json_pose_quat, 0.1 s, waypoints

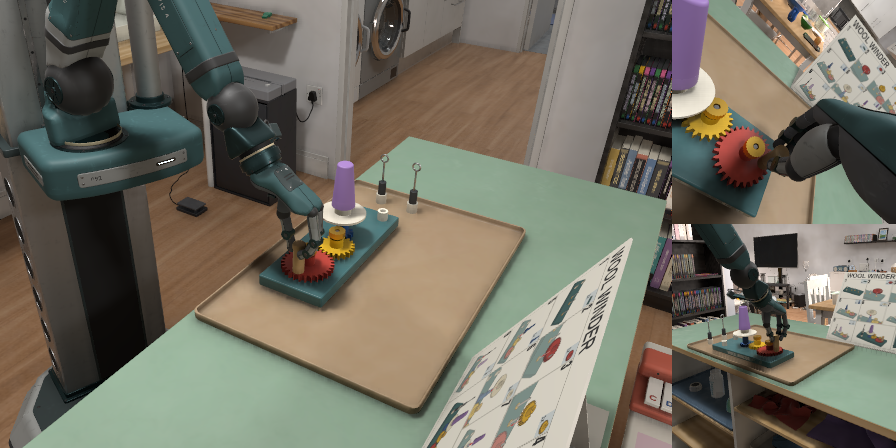R 497 166 91, 1 0 -100, 95 31 1, 12, tips 15 34 125, 21 61 126, 4 60 125. Camera 1184 -316 640, -67 54 -52, 61 79 4
{"arm": {"position": [0.497, 0.166, 0.091], "rotation": [0.003, 0.587, 0.810, 0.002], "gripper": 0.012, "thumb": [0.015, 0.034, 0.125], "index": [0.021, 0.061, 0.126], "middle": [0.004, 0.060, 0.125]}}

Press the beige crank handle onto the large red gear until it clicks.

{"arm": {"position": [0.497, 0.166, 0.094], "rotation": [0.004, 0.589, 0.808, 0.004], "gripper": 0.000, "thumb": [0.015, 0.039, 0.124], "index": [0.021, 0.058, 0.125], "middle": [0.004, 0.059, 0.125]}}
